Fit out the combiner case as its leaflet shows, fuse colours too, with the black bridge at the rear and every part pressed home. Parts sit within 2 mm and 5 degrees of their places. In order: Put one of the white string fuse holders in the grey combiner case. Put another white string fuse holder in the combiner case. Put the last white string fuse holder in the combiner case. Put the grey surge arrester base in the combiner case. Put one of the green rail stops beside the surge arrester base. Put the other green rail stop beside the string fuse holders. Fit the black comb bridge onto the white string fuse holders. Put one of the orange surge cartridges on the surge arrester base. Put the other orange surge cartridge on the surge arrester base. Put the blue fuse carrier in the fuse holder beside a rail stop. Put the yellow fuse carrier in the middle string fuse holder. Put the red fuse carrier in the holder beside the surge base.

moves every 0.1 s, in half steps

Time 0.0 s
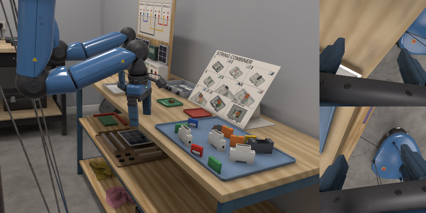C519 R493598492511599504465508407094e415563462 L474598604510599497438504422094e398558572

hold
L502492501
L502480504498500499500
L510468510497498495500
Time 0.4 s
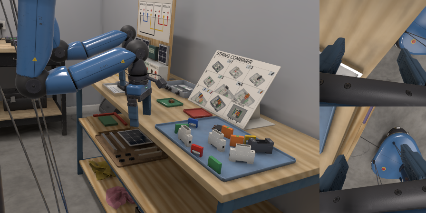C519 R493598492511599504465508407094e415563462 L475595604511599496438504422094e399558572

L520460520493498492500
L531460535488496486500
L544468547482494478500
L551480555477492474500
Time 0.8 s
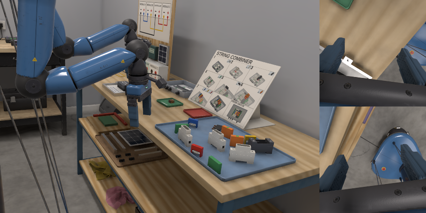C519 R493598492511599504465508407094e415563462 L483588612524596486441503419094e403555578

L551492555477492474500
L546498549480492477500
L538502540485494480500
L528504529490496487500
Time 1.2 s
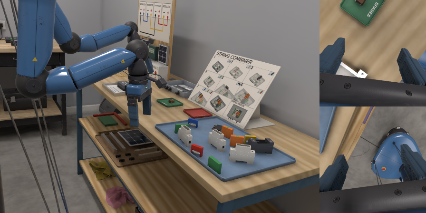C519 R493598492511599504465508407094e415563462 L492588623539588475446500416094e407551587

L518504519493498492500
L510504510497498495500
L503502505
hold
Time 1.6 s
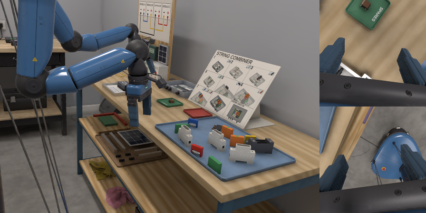C519 R493598492511599504465508407094e415563462 L494589625542586473447500416094e408549590

hold
hold
B500500498
B502501491
B503502482
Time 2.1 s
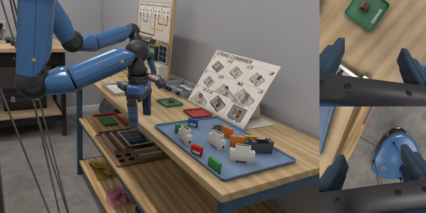C519 R493598490511599504463508407094e415563462 L496588623542586473445500416094e409549590

B505504472
B506505464
B508505456
B510506449
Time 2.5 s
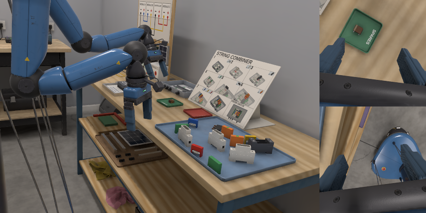C519 R492598481511599503452508413094e412563462 L511589612538586468436500424094e419549589

B511507442
B512507436
B512508431
B513508427
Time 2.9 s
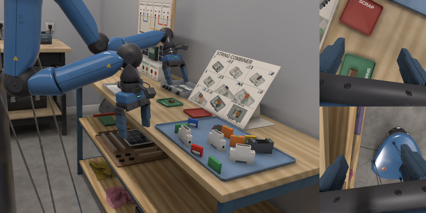C519 R489598464511599500436508424094e407563462 L534589590531587461422500438094e439549586

B514509424
B515509421
B515509420
B515509419
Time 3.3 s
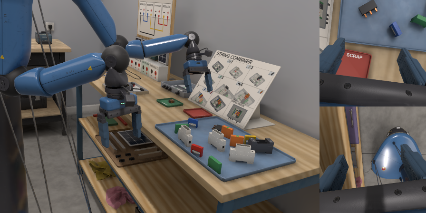C519 R481598446511599498419508442094e400563463 L554589557521587454409500459094e461549576

B515509420
B514509422
L498498499 B513508425
B513508428
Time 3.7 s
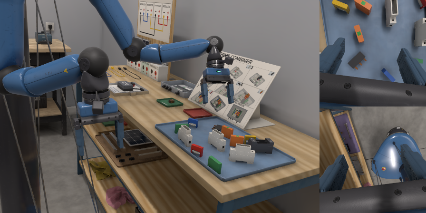C519 R468598431510599495408508462094e394563467 L566589521509587451402500481094e480549562

B512508433
B511507439
B510506445
B509506452
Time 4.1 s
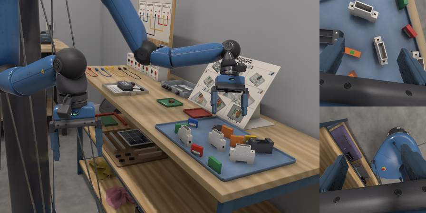C519 R457598421509599493402508480094e390563470 L569589492500587450400500500094e492549547

B507505460
B506504468
B504503476
B502502485
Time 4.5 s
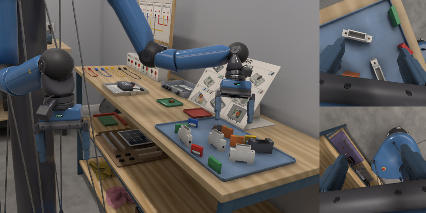C519 R450598417509599493401508489094e388563472 L568589477496587450400500509094e497549538

hold
hold
hold
hold
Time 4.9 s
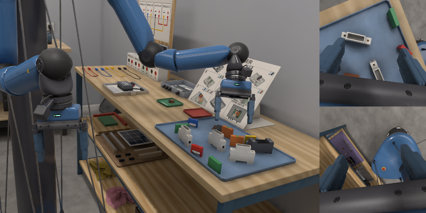C519 R450598417509599492401508489094e388563473 L568588477496587450400500509094e498549537

hold
L509498495
L520496490500502500500
L530498488500504500500
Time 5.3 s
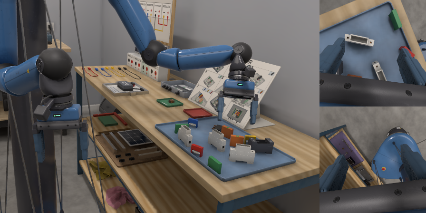C519 R450598417509599492401508489094e388563473 L571588476495587450401500510094e500548536

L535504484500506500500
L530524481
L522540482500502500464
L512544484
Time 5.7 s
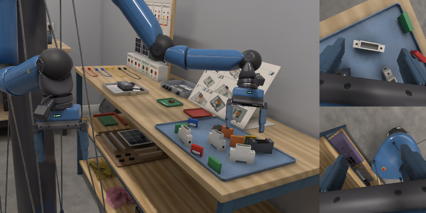C519 R450598417509599492401508489094e388563473 L577594472493587450401499513094e507541533

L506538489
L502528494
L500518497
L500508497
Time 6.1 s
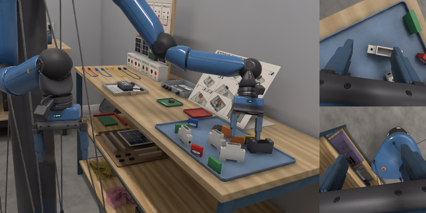C519 R450598417509599492401508489094e388563473 L577600470493587450401500513060e509540532

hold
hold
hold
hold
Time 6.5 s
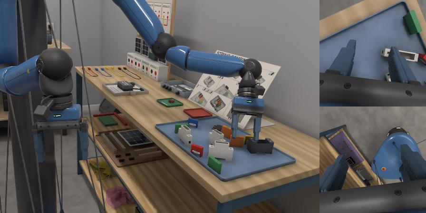C519 R450598417509599492401508489094e388563473 L577600470493587450401500513058e509540532

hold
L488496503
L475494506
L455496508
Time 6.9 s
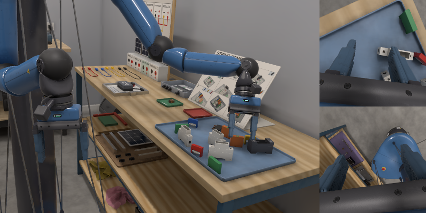C519 R450598417509599492401508489094e388563473 L574599471494587450401500513058e506542533

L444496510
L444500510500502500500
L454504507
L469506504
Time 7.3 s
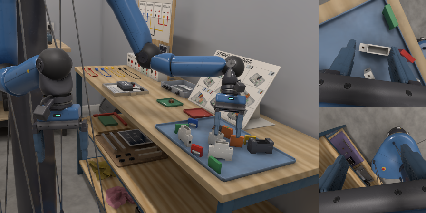C519 R449598417509599492401508489094e388563473 L563600473493587451401500514058e495550536

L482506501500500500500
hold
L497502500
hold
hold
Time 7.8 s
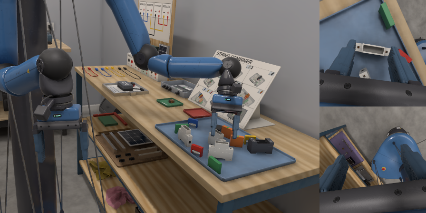C519 R450598417509599492401508489094e388563473 L561601473493587451401500513058e493552537

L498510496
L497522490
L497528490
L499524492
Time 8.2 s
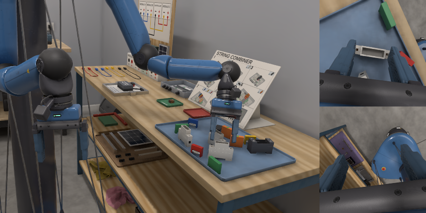C519 R450598417509599492401508489094e388563473 L561605471493587450401500513058e493551536

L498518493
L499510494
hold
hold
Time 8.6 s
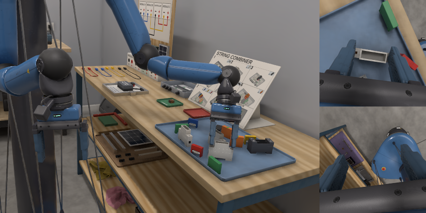C519 R450598417509599492401508489094e388563473 L560607470493587450401500514058e493551536

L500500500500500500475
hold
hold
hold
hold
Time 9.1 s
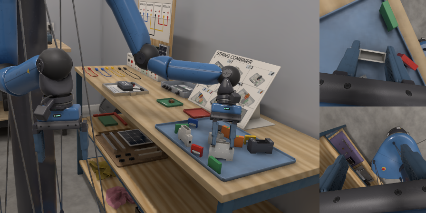C519 R450598417509599492401508489094e388563473 L560607470493587451401500514045e493551536

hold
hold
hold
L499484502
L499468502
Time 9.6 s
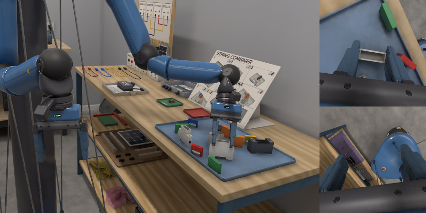C519 R450598417509599492401508489094e388563473 L560605470494587450401500513044e493551536

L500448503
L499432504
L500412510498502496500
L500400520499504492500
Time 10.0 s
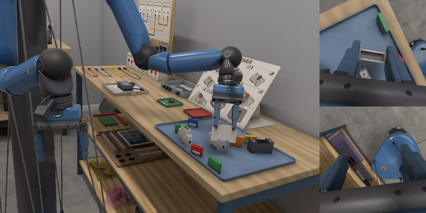C519 R450598417509599493401508489094e388563473 L560589472495586450401503514044e493552536

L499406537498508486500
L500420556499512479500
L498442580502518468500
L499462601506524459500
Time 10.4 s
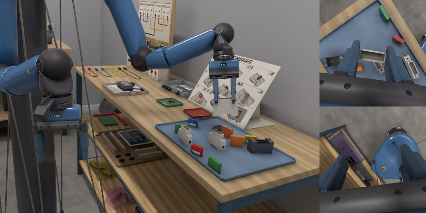C519 R450598417509599493401508489094e388563473 L560573486507587451406522525044e490554541

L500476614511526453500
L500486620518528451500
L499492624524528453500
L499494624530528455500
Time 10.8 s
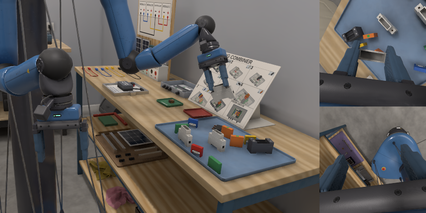C519 R450598417509599492401508489094e388563473 L560570513529587459426547548044e478560550

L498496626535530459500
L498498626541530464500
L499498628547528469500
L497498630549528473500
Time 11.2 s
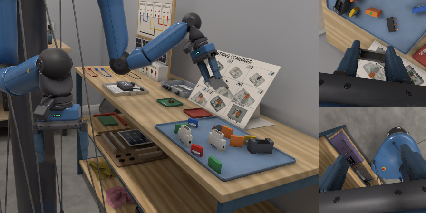C519 R450598417509599493401508489094e388563473 L559569540545587478452544576044e468562556

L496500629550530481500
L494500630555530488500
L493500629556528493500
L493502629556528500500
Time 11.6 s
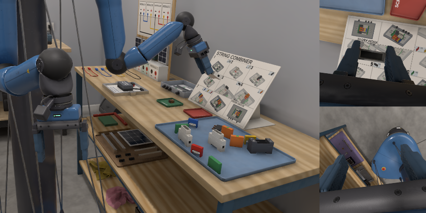C519 R450598417509599492401508489094e388563473 L557568568550587502474512596044e463563558

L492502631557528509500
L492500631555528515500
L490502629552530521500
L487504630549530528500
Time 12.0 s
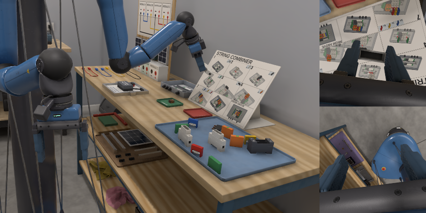C519 R450598417509599493401508489094e388563473 L555569595542587526497472596044e466562561

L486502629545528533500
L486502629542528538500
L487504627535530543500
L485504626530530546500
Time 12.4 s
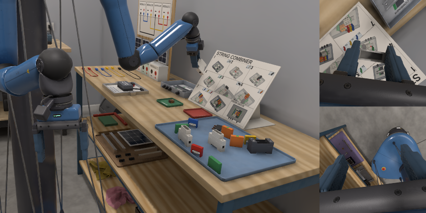C519 R450598417509599493401508489094e388563473 L552569623524587543529451582044e475560567

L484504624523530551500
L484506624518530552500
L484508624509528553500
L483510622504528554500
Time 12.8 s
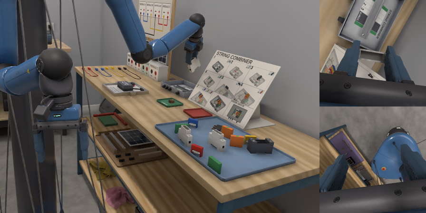C519 R450598417509599493401508489094e388563473 L548571650499587549563462568044e487554579

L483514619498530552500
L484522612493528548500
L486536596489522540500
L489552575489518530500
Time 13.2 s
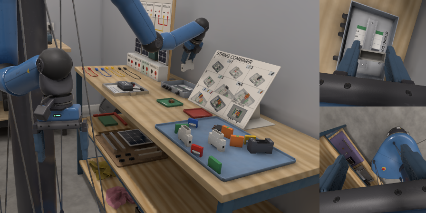C519 R450598417509599492401508489094e388563473 L545577672479587545582491556044e497543593

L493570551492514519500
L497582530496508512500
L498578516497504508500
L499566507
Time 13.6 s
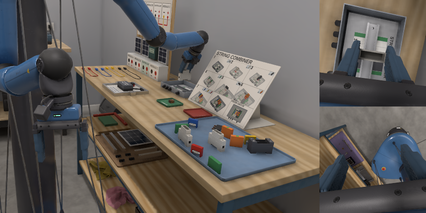C519 R450598417509599492401508489094e388563473 L544593678474586543585500552044e500538599

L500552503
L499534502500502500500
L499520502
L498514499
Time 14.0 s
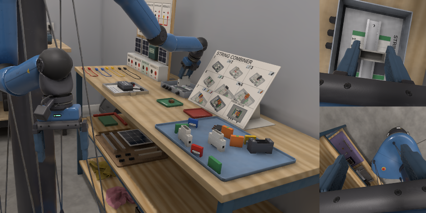C519 R450598417509599492401508489094e388563473 L544600679474586543586500552044e501536600

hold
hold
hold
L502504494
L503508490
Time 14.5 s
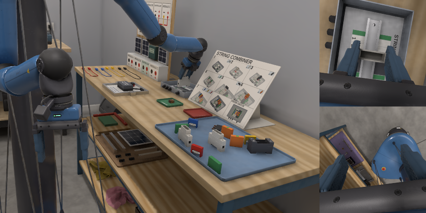C519 R450598417509599492401508489094e388563473 L544601678474587543586500552044e501536600

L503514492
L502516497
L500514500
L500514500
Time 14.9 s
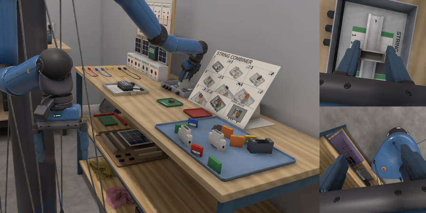C519 R450598417509599492401508489094e388563473 L545605677474586543586500552044e501536600

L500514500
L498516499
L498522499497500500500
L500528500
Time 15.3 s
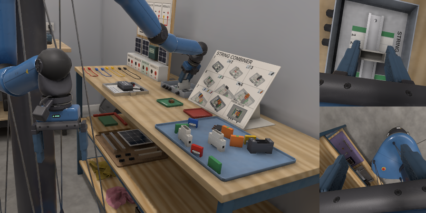C519 R449598417509599493401508489094e388563473 L545606677474586543586500552044e502534601

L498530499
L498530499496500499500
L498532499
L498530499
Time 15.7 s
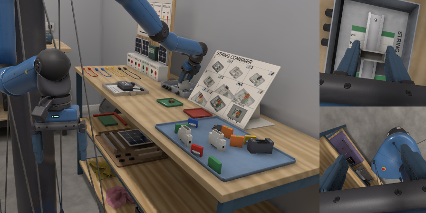C519 R449599416509599493401508489094e388563473 L545606677474586543586500552044e504532602

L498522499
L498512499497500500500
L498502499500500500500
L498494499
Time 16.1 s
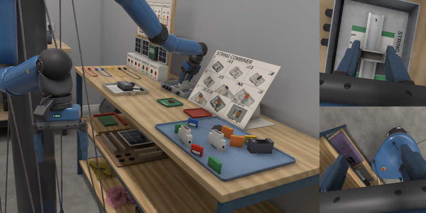C519 R450598417509599492401508489094e388563473 L545606677474586543586500552044e502535601

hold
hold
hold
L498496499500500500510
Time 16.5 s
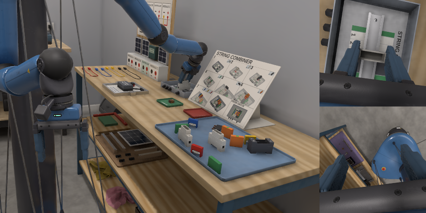C519 R450598417509599492401508489094e388563473 L545606677474587543586500552044e502536600

L498498499
hold
hold
L501500498
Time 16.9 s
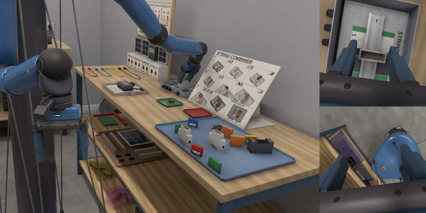C519 R450598417509599492401508489094e388563473 L544606677474586543586500552054e502535600

hold
hold
hold
hold
hold
